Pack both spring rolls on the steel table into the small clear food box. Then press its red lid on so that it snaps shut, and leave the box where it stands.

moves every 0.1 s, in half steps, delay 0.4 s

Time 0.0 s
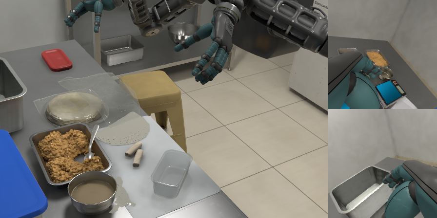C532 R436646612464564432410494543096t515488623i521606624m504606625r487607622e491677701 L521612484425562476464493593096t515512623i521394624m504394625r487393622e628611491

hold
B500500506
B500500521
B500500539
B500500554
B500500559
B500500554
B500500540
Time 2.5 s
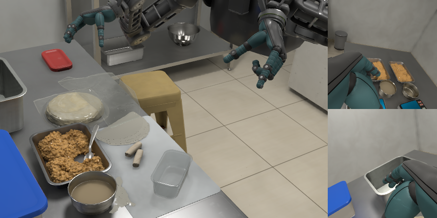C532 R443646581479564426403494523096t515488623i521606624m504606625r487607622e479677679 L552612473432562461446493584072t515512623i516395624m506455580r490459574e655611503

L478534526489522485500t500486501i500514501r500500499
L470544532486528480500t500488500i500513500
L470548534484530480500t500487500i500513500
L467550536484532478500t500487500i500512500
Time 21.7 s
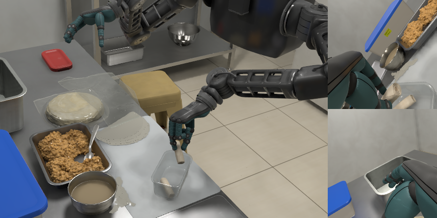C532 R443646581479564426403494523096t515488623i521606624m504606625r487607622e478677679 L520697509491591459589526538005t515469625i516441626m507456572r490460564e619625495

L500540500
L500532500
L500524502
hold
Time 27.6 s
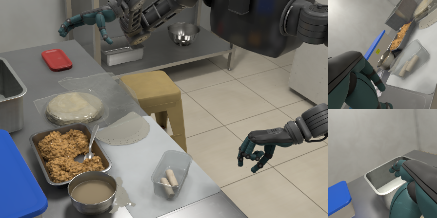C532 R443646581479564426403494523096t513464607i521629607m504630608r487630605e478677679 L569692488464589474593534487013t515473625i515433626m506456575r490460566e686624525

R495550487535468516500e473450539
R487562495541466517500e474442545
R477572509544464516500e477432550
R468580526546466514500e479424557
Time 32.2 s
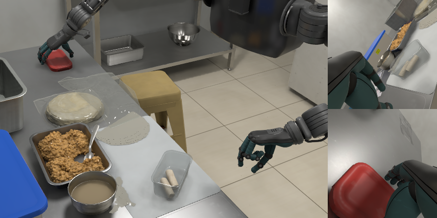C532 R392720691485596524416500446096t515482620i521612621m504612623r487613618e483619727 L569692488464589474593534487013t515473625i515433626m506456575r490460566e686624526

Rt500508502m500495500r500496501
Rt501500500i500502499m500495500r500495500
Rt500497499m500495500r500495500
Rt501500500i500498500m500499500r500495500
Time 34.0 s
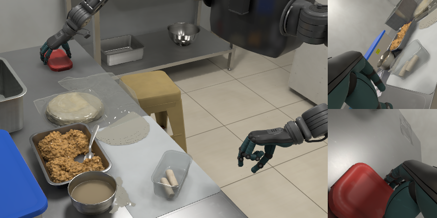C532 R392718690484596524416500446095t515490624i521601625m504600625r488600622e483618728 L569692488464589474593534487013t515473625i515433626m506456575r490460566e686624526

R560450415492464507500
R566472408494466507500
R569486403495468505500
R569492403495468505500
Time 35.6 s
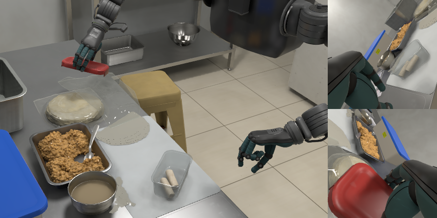C532 R438691623463592485489480403096t515490624i521601625m504600625r487600622e486615730 L569692488464589474593534487013t515473625i515433626m506456575r490460566e686624526

R565498402498468502500
R565498402500468500500t498518504i500494502m500491501r501497500
R565498402500466500500
R564500404500466498500e454548414
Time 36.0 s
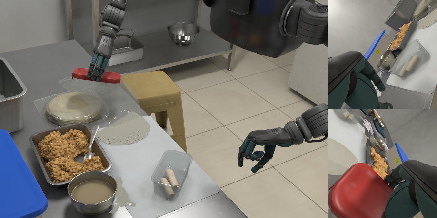C532 R450691606466591477510479403096t515490624i521601625m504600625r487600622e479621724 L569692488464589474593534487013t515473625i515433626m506456575r490460566e686624526

R564500404500466498500e457544406
R565500402502466498500e461540401
R565502402503466497500e467540392
R565502402503466497500e474534386
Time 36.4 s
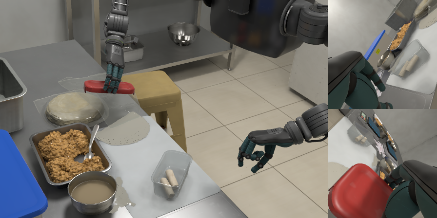C532 R465691583473591468535479409096t514490623i521603625m504600625r488600621e467635706 L569692488464589474593534487013t515473625i515433626m506456575r490460566e686624526

R563502401505466497500i500493501r500496501
R563502401505466497500
R563502401505466497500
R565502402503466497500
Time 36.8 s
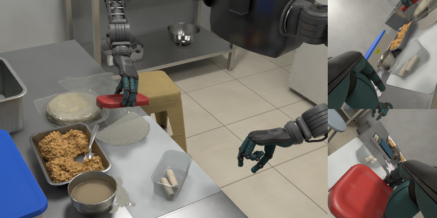C532 R479691563482592465555480419096t514490623i521603625m504600625r488600621e460643684 L569692488464589474593534487013t515473625i515433626m506456575r490460566e686624526

R565502402505466497500
R563504401505466497500e529510369
R561504403505468497500
R558508406503468497500
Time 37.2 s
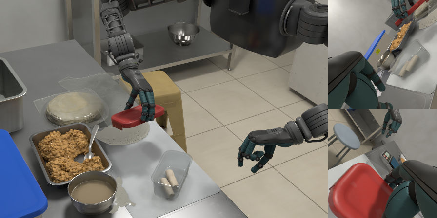C532 R491691546491593465571481432095t514490623i521601625m504600625r488599622e459647665 L569692488464589474593534487013t515473625i515433626m506456575r490460566e686624525

R556516412503470497500
R552522422503472497500
R541522435502478498500
R527522453502484498500t500518504i500495501m501491500
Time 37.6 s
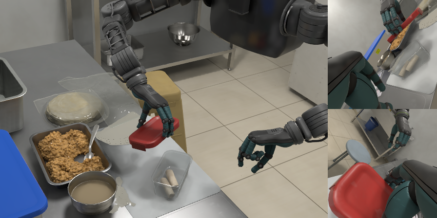C532 R506692524503595468586481452095t514490624i521601625m504600625r488599622e468651633 L569692488464589474593534487013t515473625i515433626m506456575r490460566e686624526

R514514474502492500500
hold
hold
hold
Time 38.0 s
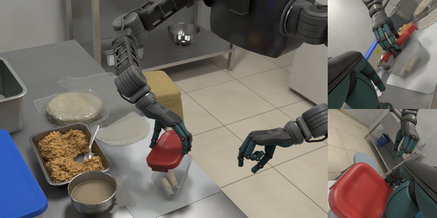C532 R515696510510595472592480467095t514490624i521601625m504600625r488599622e479652618 L569692488464589474593534487013t515473625i515433626m506456575r490460566e686624526

hold
R495502497497500503500
R489502493493498505500
R487504493492498507500
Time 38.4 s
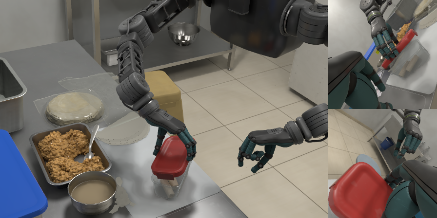C532 R517698507511596473594481470095t515490624i521601625m504600625r488599622e483652613 L569692488464589474593534487013t515473625i515433626m506456575r490460566e686624526

R489504493493500505500
R493508496
R498510500498500502500
R500516500e500498498
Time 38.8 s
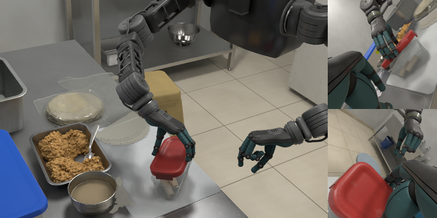C532 R516698506510595471594482471095t515490624i521601625m504600625r488599622e483652613 L569692488464589474593534487013t515473625i515433626m506456575r490460566e686624526

R502520498
R500518498
R504516499
R504510499
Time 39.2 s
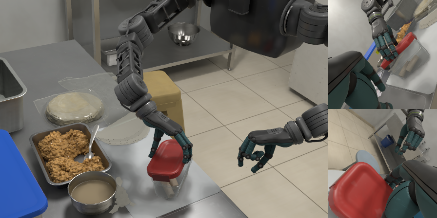C532 R514699505508594468594483472095t515490624i521601625m504600625r488599622e483653613 L569692488464589474593534487013t515473625i515433626m506456575r490460566e686624526

R507504497
R507500497502500502500
R509500498501500504500
R509504498504500509500
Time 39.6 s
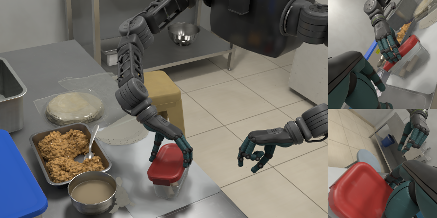C532 R515703505507594468595483472095t515490624i521601625m504600625r488599622e483653613 L569692488464589474593534487013t515473625i515433626m506456575r490460566e686624525

R507506497505500513500
R507506497506500518500
R507506497504500517500
R504506499505500515500
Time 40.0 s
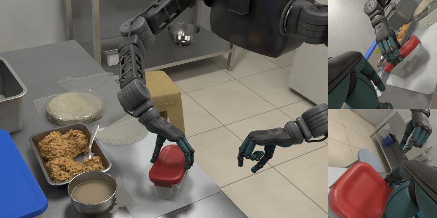C532 R516704505505595468595485472095t515490624i521601625m504600625r488599622e484653612 L569692488464589474593534487013t515473625i515433626m506456575r490460566e686624525

R504504499504500511500
R502502500503500507500
hold
hold
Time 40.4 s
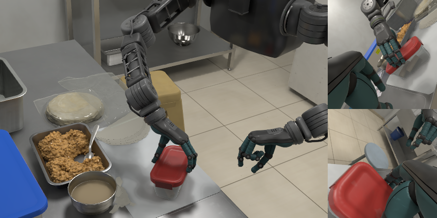C532 R517705504495596472596496472095t515490624i521601625m504600625r488599622e485650610 L569692488464589474593534487013t515473625i515433626m506456575r490460566e686624526

hold
hold
Rt498518503m499490500 Lt500502500i500496500
Lt500516502i499480500m500498509r500500506
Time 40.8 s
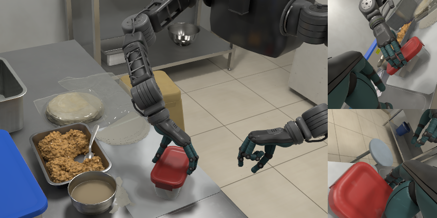C532 R517706505490596473596502471095t515490624i521601625m505600625r488599622e485649609 L569692488464589474593534487013t515473625i515433626m506456575r490460566e686624526

Lt500539498i500462495m498474534r498491529
Lt500553487i501451487m498436538r497453548
Lt500544483i503461485m497421521r496419534
Lt500527483i503478489m500443501r497426510
Li504488491m501475494r502454490
Li504494495m501490495r502482491
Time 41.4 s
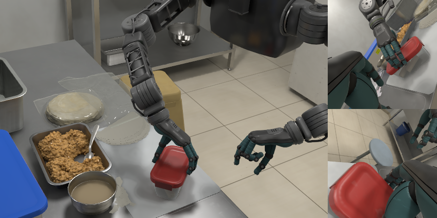C532 R517706505490596473596502471095t515491624i521601625m504600625r488599622e485649609 L569692488464589474593534487042t515490626i515414625m505452589r490460576e686624526

Lr502492495
Lm500496498
Lt500501499
Le501510504
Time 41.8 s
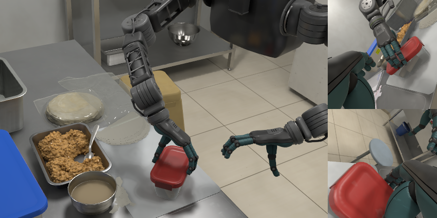C532 R517706505490596473596502471094t515491624i521601625m504600625r488599622e485649609 L569692488464589474593534487096t515535608i518374610m504376611r486377609e686624526

Rt498516503i500496501m501491500 Lt500498502i500502502m500502502r500502502
R500502500t499507502i500498501m500496501r500498500 L497502505496500499500t500491509i500511510m500512510r500512510
R500504500t500499500i500501500m500501500r500501500 L495506515490500498500t500488510e500496500
R500508498t500498500i500502500m500503500r500503500 L491508523484500498500t500489508i500512509m500512509r500511509
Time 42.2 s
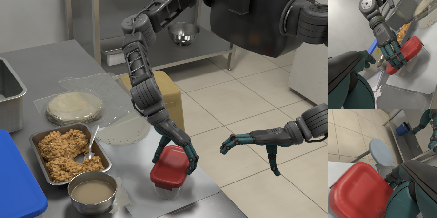C532 R517706505490596473596502471094t515491624i521601625m504600625r488599622e485649609 L569692488464589474593534487096t515536607i521371607m504370608r488370604e686624526

R500506500t500497499i500504499m500504500r500504500 L490508525484500498500t500492504m500507505r500507505
Rt500492496i500511495m500512496r500512497 L491508523486500499500i500506504m500505503
Rt500490495i500509495m500510496 L489506520486500499500t500497502i500505503m500505503r500505503
Rt500495497i500505497m500507497 L492506519484500498500t500497502m500503502
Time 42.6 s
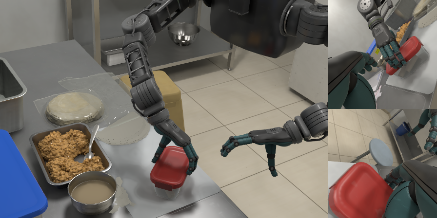C532 R517706504490596473596502471096t515488623i521603625m504601625r488600622e486649609 L568693490464588470593533485096t515527615i521380616m504380617r488380613e686624526

Rt501500499 L491504521484498498500t500500501i500503502m500501501
R500490500t500502501 L488508524482498498500t500505497i500501500m500501500
R500474500 L484510533476500497500t500498500e499534504
R500460502500502498500 L481514539470500497500t500497501e488518489
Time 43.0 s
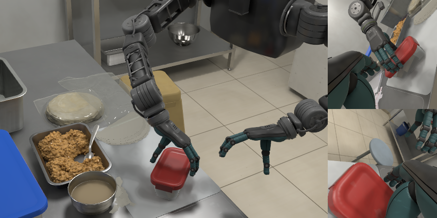C532 R517707504490596473596502471096t515482620i521612621m504611622r488611620e486650609 L566694494465586462594531482096t515521618i521387620m504387621r488386618e686625526

R499462504502508490500 L481514541470498497500t502496502i500499500e476492468
R499470506503512484500 L481514539470498497500t501498501e460474448
R498476508505516479500 L481512541470500497500
R498480510506520475500 L475514546466500497500t499500500
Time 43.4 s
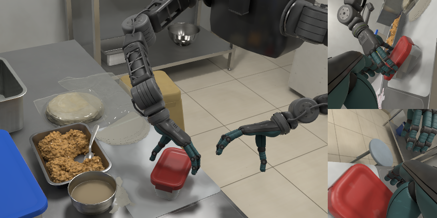C532 R517705504490596473596502471096t515481620i521612620m504613622r488613619e485649609 L564695498467581451594526479096t515522618i521390622m504389622r488388619e687632527

R497482512506522473500 L472518551464500498500
R497484512507522471500 L472518553462500498500e367496415
R497482512505522470500 L471518555462500498500e365526433
R499486512505522470500 L465522556460498495500e361560451
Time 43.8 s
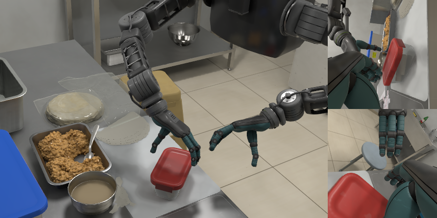C532 R517697506499597476592492463096t515481620i521612620m504613622r488613619e482648612 L560698507469568433595518474096t516517620i521389621m504389622r488388619e674627514

R499484512505522470500e483512529 L451528557462498496500e361584469
R497488512506522473500e485514529 L429536552468498497500e372602494
R495486511506520475500e488514528 L416538545478500497500e381592508
R500490510505516479500 L411538531488500497500
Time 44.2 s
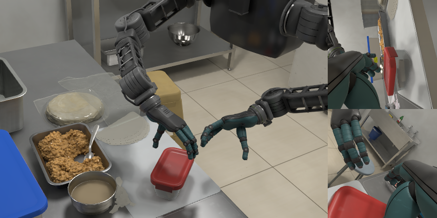C532 R518694508516596479582475448096t515481620i521612620m504613622r488613619e478652618 L554701517470548418595509470096t515517620i521389622m504389622r488388619e647631499

R501494506503512484500 L418532519
R502496502 L432526509
L455520508
L478510505
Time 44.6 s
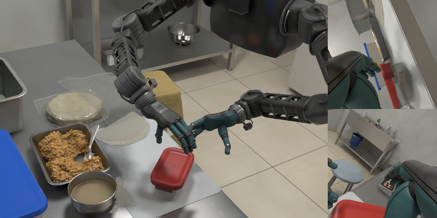C532 R518691510529593479569465437096t515481620i521612620m504613622r488613619e476654622 L542706526471533410595501470096t515517620i521389622m504389622r488388619e628646499

hold
hold
hold
hold
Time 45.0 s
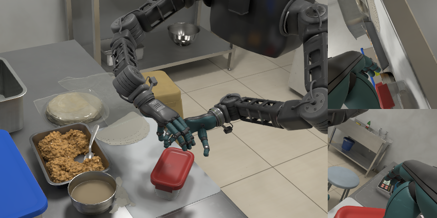C532 R518690511534592479563461433096t515481620i521612620m504613622r488613619e475656625 L527712529471531409595500470096t515517620i521389622m504389622r488388619e613653502

Rt503502500i500501500
Rt528519504i501508496m500505500r500502499
Rt555550495i503519489m500518496r499510496
Rt557580476i505523484m500529489r497515493
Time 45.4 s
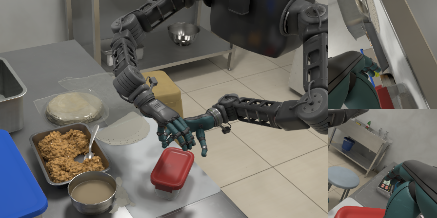C532 R518691511534592479563461433096t515481620i521612620m504613622r488613619e475656625 L527712529471531409595500470096t515517620i521389622m504389622r488388619e613653502

Rt525593457i505521482m501528486r496522487
Rt488576459m501521486r496522484
Ri501507493m501512490
Rt488515491i499500500m500505495
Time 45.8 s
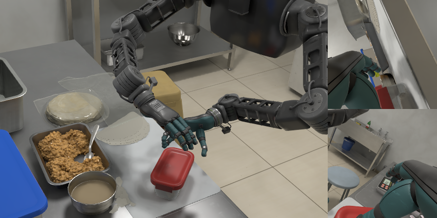C532 R518691511534592479563461433096t558512621i523626613m504625620r487619616e475656624 L527712529471531409595500470096t515517620i521389622m504389622r488388619e613653502

Rt495498503i494482516m499486511r500499501
Rt494483511i490451529m499441523r502461521
Rt485469512i493422525m500403497r505414508
Rt473459504i497429511m502413461r507407471
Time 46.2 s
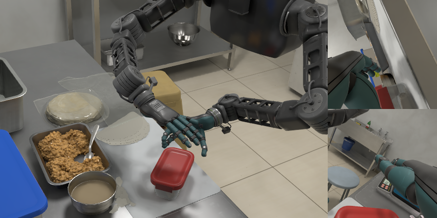C532 R518690511534592479563461433032t562600576i527643598m505652603r483643600e475656624 L527712529471531409595500470096t515517620i521389622m504389622r488388619e613653502

Rt470460496i499457499m504453454r505440446
Rt477473493
Rt489487495i500495499
Rt494497495i501497499m500499494
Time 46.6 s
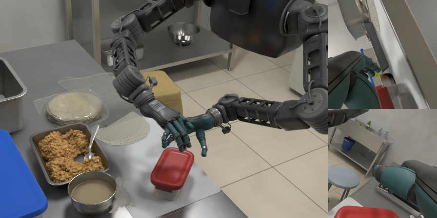C532 R518691511534592479563461433000t549579588i517581629m503570617r486578618e475656624 L527712529471531409595500470096t515517620i521389622m504389622r488388619e613653502

R500504500t498499497i501497499 L496506491498500502500
R500518500i500497499m500500497 L488518473493498503500e491500502
R500526500 L482526453489498504500e489500502
R500520500t499499500 L477526439491498502500e496496499
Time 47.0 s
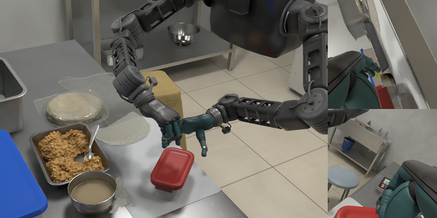C532 R518691511534592479563461433000t523545582i517551626m506544579r490540567e475656624 L527712529471531409595500470096t515517620i521389622m504389622r488388619e613653502

L477524436496500501500e505494497
L479518440498500502500e505490495
L486512454e503492497
L493506476
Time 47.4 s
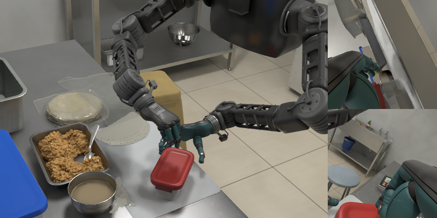C532 R518694511534592479563461433000t522545580i517548624m506543575r490540567e476657625 L524716521472525408596500471096t515517620i521389622m504389622r488388619e612653502

hold
hold
hold
Lt500500501i500505503m500506503r499496500
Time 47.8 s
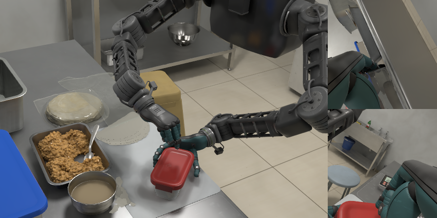C532 R518694511534592479563461433000t521544580i517548624m506544575r490540567e476657625 L521719511471524407596500471096t515517620i521389622m504389622r488388619e613652501

Lt501489504i500515504m500517502
Lt502483504i501517505m500518502
Lt503474505i502518504m498513503
Lt503465504i502515502m498508504
Lt503466501i501516501m498508503
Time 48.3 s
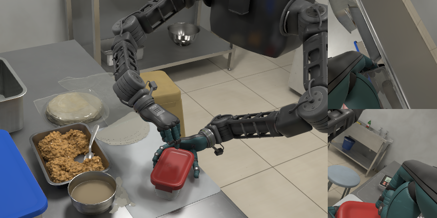C532 R518694511534592479563461433000t521544580i517548624m506544575r490540567e476657625 L521719511471524407596500471096t515516622i521395624m504396624r487385619e613652501

Lt503466499i501518500m499509503
Lt502465499i501518501
Lt501465498m499512502
Lt499465498
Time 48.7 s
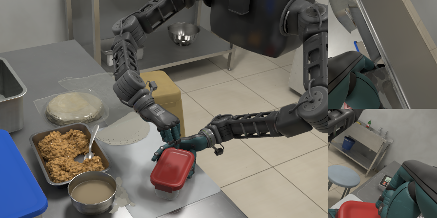C532 R518694511534592479563461433000t521544580i517548624m506544575r490540567e476657625 L521719512472524407596500471074t518495626i523407627m502406628r487384619e613652501

Lt498465497
hold
hold
R498498500 L500488500
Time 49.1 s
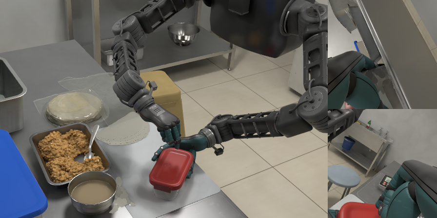C532 R518694511534592479563461433000t521544580i517548624m506544575r490540567e476657625 L521719511472524407596501471073t518493627i525405626m502404630r487384619e613652501

R495498497 L500476500
R493498496 L498462500
R495500495 L498458500
R497504497 L498458500
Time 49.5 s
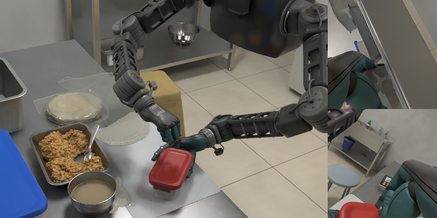C532 R518694511534592479563461433000t521544580i517548624m506544575r490540567e476657625 L521719512472524407596501471073t516492627i525405626m502403630r487384619e613652501

R498508500 L500466500
R500516500 L500476500e501484494
R500522500 L500486500
R500528500i500499500
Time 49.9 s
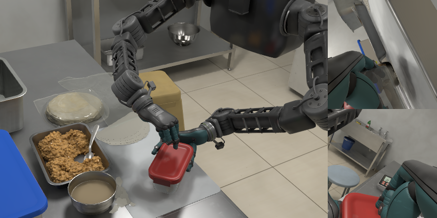C532 R517694511534592479563461433000t521544580i517548624m506544575r490540567e476657624 L521712512471525407596500471073t516492627i525405626m502403630r487384619e615649500

R500534502 L498492500
R502538502
R501540504
R503534505
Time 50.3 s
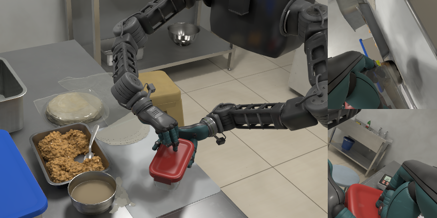C532 R517696510535591478563460433000t521544580i517550625m506544575r490540567e477659624 L521709512472525407596500471073t520492627i526405626m503403630r487384619e616646499

Ri501496499
Ri501495498
Ri501494498
hold
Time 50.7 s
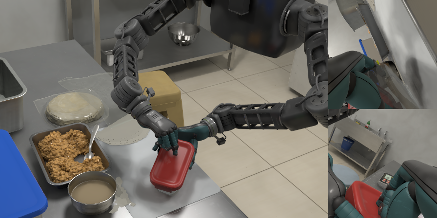C532 R517699510535591478563460433000t521544580i517551626m506544575r490540567e478660624 L521709512472525408596500471073t525492627i527404626m503404630r487384619e616646499

R501512506i501494498
R501486506 L497484497
R507468495502502500500i501493498e489476495 L504486491496500501500
R519464480502506500500i501493498e495474485 L522492476493500503500
